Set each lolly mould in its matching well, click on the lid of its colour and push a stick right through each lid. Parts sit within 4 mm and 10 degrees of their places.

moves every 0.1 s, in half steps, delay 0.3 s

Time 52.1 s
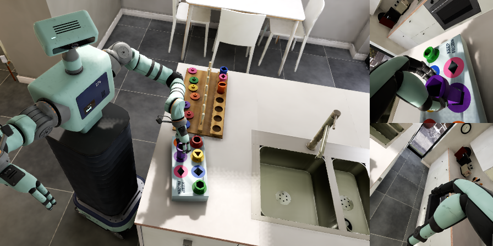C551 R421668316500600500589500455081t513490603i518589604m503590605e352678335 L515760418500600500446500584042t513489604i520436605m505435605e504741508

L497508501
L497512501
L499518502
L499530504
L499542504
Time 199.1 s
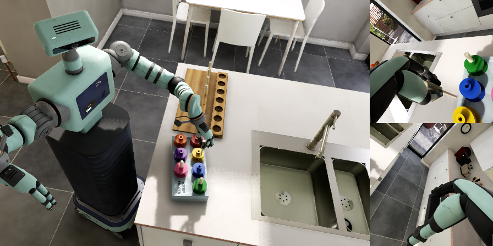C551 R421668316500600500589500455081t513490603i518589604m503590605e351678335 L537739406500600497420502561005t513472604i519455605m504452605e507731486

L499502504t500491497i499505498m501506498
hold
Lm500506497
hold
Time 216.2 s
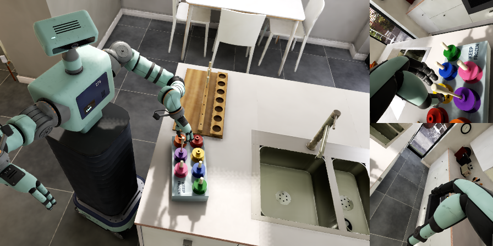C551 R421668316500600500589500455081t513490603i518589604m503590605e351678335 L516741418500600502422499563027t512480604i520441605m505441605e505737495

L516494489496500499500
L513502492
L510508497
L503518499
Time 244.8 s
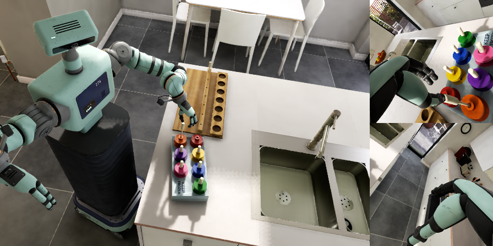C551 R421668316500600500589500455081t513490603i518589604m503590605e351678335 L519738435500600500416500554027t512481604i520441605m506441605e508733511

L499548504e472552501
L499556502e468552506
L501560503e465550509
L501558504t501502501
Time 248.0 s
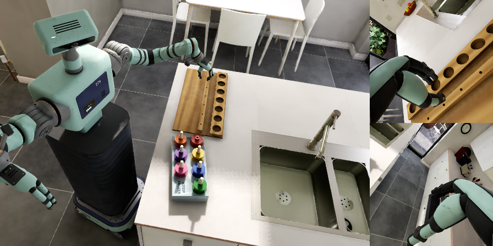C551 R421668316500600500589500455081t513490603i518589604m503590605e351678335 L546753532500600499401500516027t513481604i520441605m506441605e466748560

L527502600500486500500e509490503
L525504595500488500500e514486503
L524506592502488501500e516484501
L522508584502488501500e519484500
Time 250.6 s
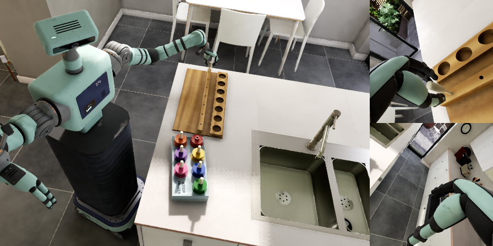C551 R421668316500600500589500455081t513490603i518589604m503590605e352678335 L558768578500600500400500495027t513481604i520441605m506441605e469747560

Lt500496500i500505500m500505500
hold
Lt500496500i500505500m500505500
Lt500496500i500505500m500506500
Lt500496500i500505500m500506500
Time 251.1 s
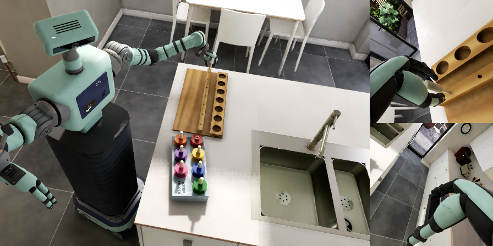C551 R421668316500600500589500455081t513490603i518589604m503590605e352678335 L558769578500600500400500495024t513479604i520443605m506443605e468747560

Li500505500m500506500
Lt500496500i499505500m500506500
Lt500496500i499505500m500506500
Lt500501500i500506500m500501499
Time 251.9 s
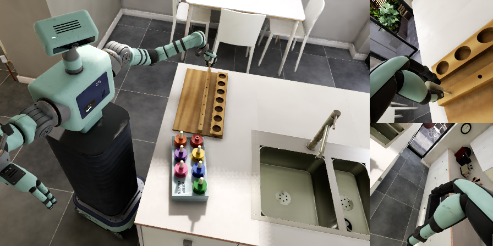C551 R421668316500600500589500455081t513490603i518589604m503590605e352678335 L558769578500600500400500495009t513475605i520453606m506452606e468747560

L499452502
L496432486
L492426461500504500500
L488438435500508500500t501488496m499507497e503492503
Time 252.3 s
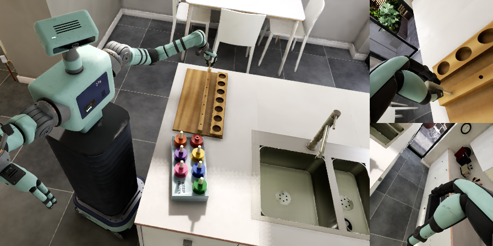C551 R421668316500600500589500455081t513490603i518589604m503590605e352678335 L558767578500600500400500495007t513473604i520453605m506453606e468747560

L485458415498510499500t501486496i499506498e499506496
L484474404498510499500t501484495i499507498m499508496
L483482399497510501500t501484494i499507497m499509495
L483486399497512501500i498508497
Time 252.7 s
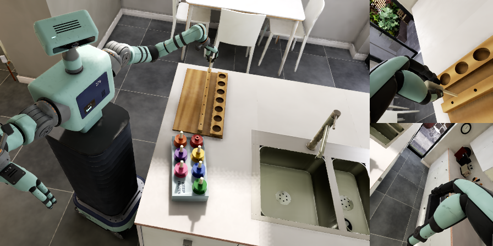C551 R421668316500600500589500455081t513490603i518589604m503590605e352678335 L556753568500600501400500498007t513472604i520453605m506453606e469743562

L481488399498512499500e507506492
L481488399498512499500e512504489
L481488399497512501500e516500489
L483488399497512501500
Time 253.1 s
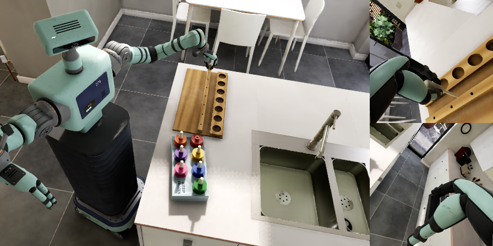C551 R421668316500600500589500455081t513490603i518589604m503590605e352678335 L553750546500600500400500506006t513472604i520454605m505453606e469745562

L483488399497512501500
L482486397498512499500e532490486
L482488397498510499500e537492479
L483488399497510501500e541490474
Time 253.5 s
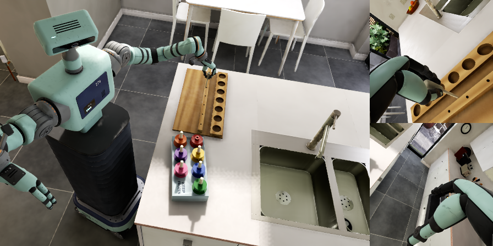C551 R421668316500600500589500455081t513490603i518589604m503590605e352678335 L549748524500600500401500515006t513471604i520453605m505453606e472745559

L483486399497512501500e544486469
L481486399497512501500e546488465
L481488399498512499500e548488457
L482488397498512499500e551490450
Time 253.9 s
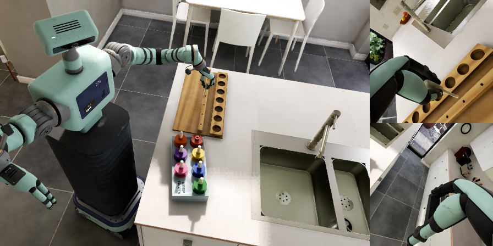C551 R421668316500600500589500455081t513490603i518589604m503590605e352678335 L545746502500600500402500522006t513471604i520453605m505453606e480742555

L481486399497512501500e551490443
L483486399497512501500e547492436
L483486399497512501500e545492431
L480488403498512499500e540494427
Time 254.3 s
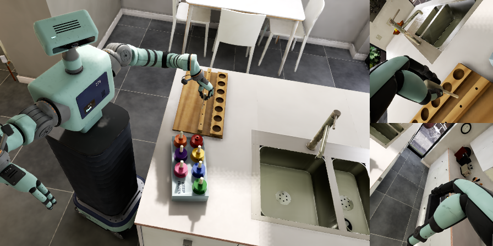C551 R421668316500600500589500455081t513490603i518589604m503590605e351678335 L542744480500600500405500530006t513471604i520453605m505453606e491739546

L481488405498510499500t500486495m499509496e533496427
L484490410498510499500e527496427
L484494416498510499500e520500429
L485502432497508501500
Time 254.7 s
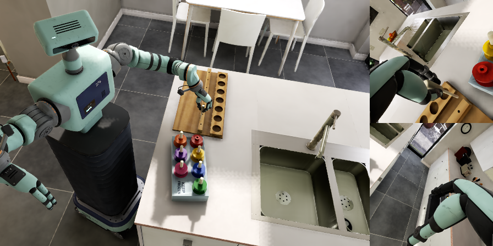C551 R421668316500600500589500455081t513490603i518589604m503590605e352678335 L538742458500600500408500538006t513471604i520453605m505453606e501737531

L489514450497506501500
L493516470498504499500t500488496i498507497m500507496
Lt499490497i499506498m500506497
hold
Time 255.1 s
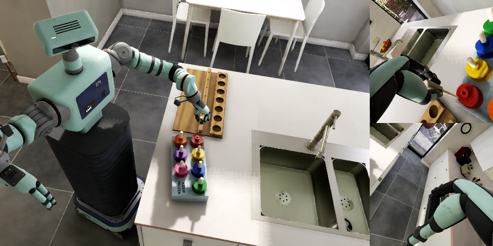C551 R421668316500600500589500455081t513490603i518589604m503590605e351678335 L535742441499600499410499544006t513471604i520453605m504453606e506736516

L499498504
hold
L501500503
L503502505498500499500
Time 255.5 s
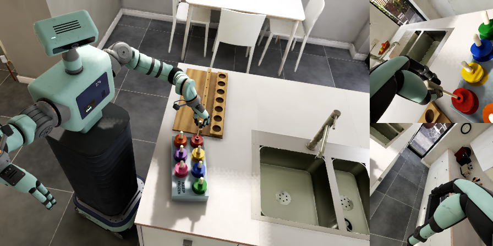C551 R421668316500600500589500455081t513490603i518589604m503590605e351678335 L535744438499600499411500545006t512472604i520454605m505453606e505738513

L501504504
L499506504
L499508504
L499510504
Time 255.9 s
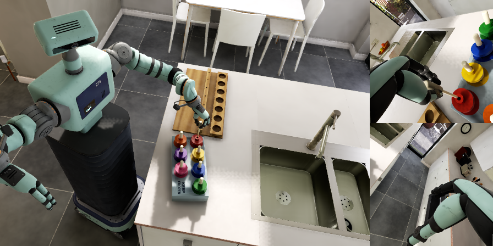C551 R421668316500600500589500455081t513490603i518589604m503590605e351678335 L535745438500600498411500545006t512472604i520454605m505453606e505738513

L499510502
L499510502
L499508504
Lt501488496
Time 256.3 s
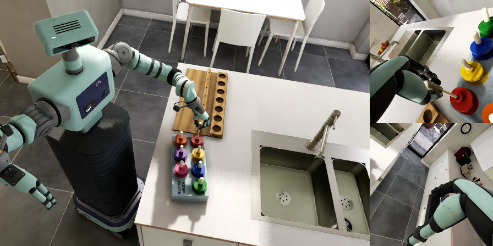C551 R421668316500600500589500455081t513490603i518589604m503590605e351678335 L535747438499600498411500545006t512472604i520454605m505453606e504740514

Lt501487496i498506497m500507497
Lt501485495i498507497m500508496
hold
Lt501492498i499504499m500504498
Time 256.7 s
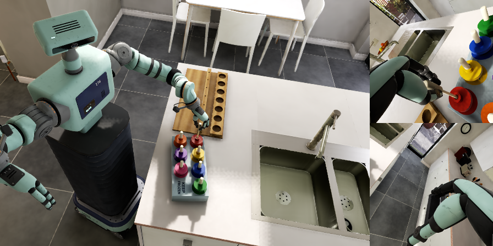C551 R420668316500600500589500455081t513490603i518589604m503590605e351678335 L535748438500600498411501545006t512472604i520454605m505453606e503741514

L499500502t500501500i501500500m499500500
Li500499500m500499500
L499498504t500502500i500498500m500498500
Lt500502500i500497500m500497500
Lt500502500i500497500m500497500
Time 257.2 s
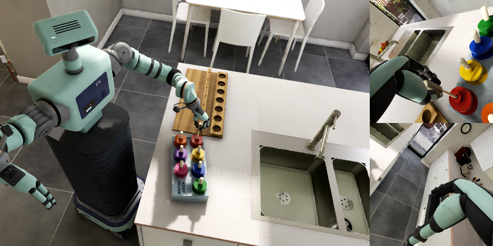C551 R421668316500600500589500455081t513490603i518589604m503590605e352678335 L535748438500600498411501545007t512472604i520454605m504453606e503741514

L499490504t500508500i500489500m500489500
L499476504t501507500m501491500
L499462502t501504500
L497454501e514476490
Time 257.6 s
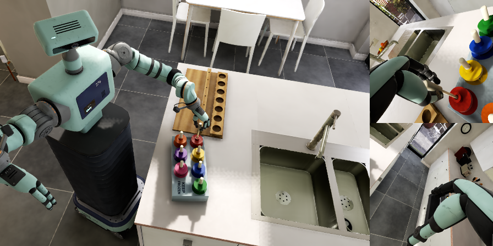C551 R421668316500600500589500455081t513490603i518589604m503590605e351678335 L535748438499600498411500545012t512475604i520451605m504450606e503741514

L499458502
L504468499
L511480498
L517488493503500499500
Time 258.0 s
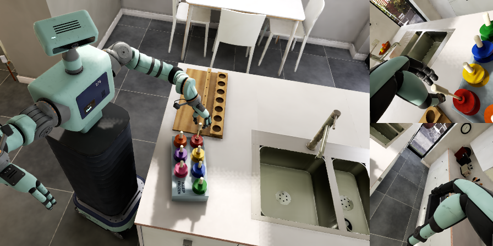C551 R421668316500600500589500455081t513490603i518589604m503590605e351678335 L535741438500600498411500545027t513481604i520441605m505441606e506737513

L517498493
L512506496503500499500
L506514500
L501522503
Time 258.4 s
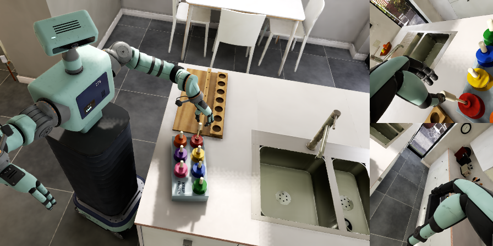C551 R421668316500600500589500455081t513490603i518589604m503590605e351678335 L537737437500600499411500545027t513481604i520441605m505441606e508733510

L499532504
L501544504
L501554504e479540506
L501562503t500502501
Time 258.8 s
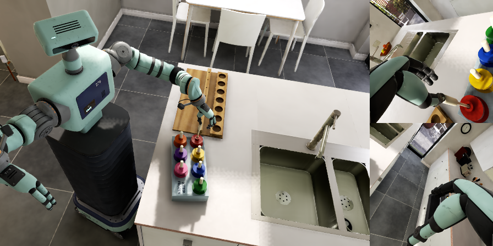C551 R421668316500600500589500455081t513490603i518589604m503590605e351678335 L539740436500600500411500545026t513480604i520441605m505441606e507735509

L501562503
L501556504
L499542504
L499522504t499502501
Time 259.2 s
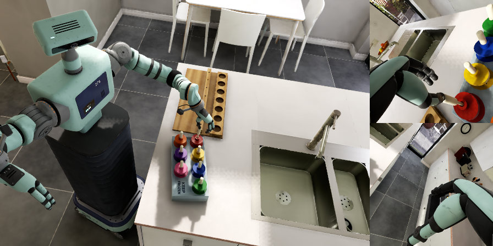C551 R420668316500600500589500455081t513490603i518589604m503590605e352678335 L539750436500600500411500545026t513479604i520441605m505441606e504741510

hold
hold
hold
L503484503t500508500i500494500m500494499
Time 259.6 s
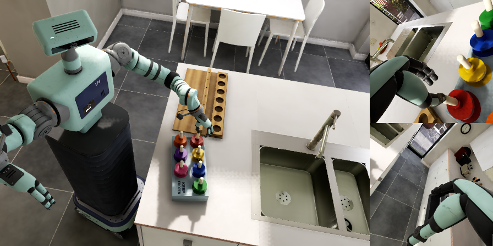C551 R420668316500600500589500455081t513490603i518589604m503590605e352678335 L539756436500600500411500545027t513480604i520441605m505441606e502744511

L501452504t500514500i500491500m500491499
L496428507t500510500m500492500
L484422511t500504500
L468428519
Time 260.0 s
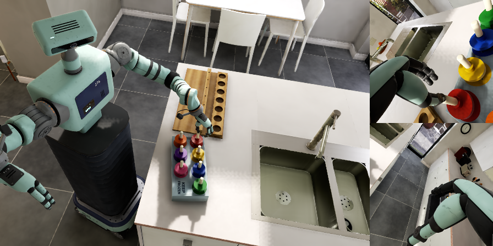C551 R420668316500600500589500455081t513490603i518589604m503590605e352678335 L539755436499600501411499545029t512482605i520440605m505440605e502744511

L459438526
L459456528t500499500
L463474528e506476525
L477486518e502488513
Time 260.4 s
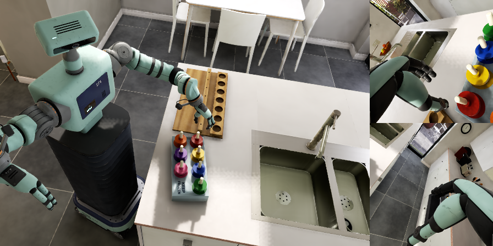C551 R421668316500600500589500455081t513490603i518589604m503590605e352678335 L536740438500600500411500545046t512491605i520433605m505432605e507735512

hold
hold
hold
L499498504
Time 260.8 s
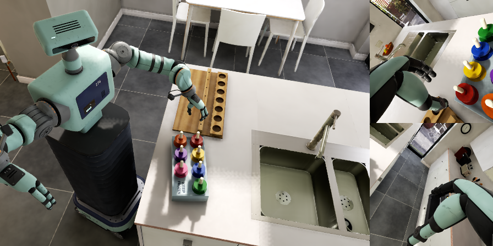C551 R421668316500600500589500455081t513490603i518589604m503590605e351678335 L529733443501600500411501545045t512490605i520432605m505432605e508730516

hold
L499498504
hold
hold
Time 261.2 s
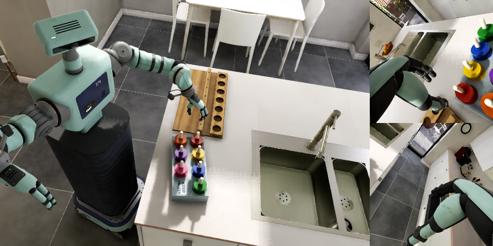C551 R421668316500600500589500455081t513490603i518589604m503590605e351678335 L529733443500600500411500545045t512490605i520432605m505432605e508730516

hold
hold
hold
hold
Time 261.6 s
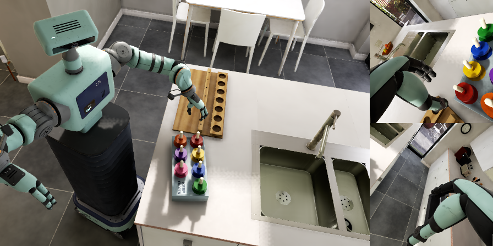C551 R421668316500600500589500455081t513490603i518589604m503590605e351678335 L529733443500600500411500545045t512490605i520432605m505432605e508730516

hold
hold
hold
hold
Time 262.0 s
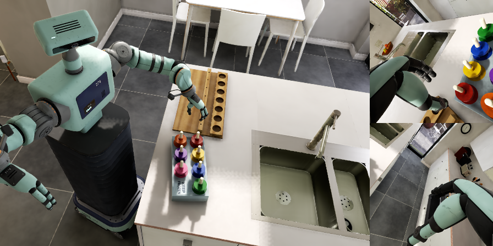C551 R421668316500600500589500455081t513490603i518589604m503590605e351678335 L529733443500600500411500545045t512490605i520432605m505432605e508730516

done
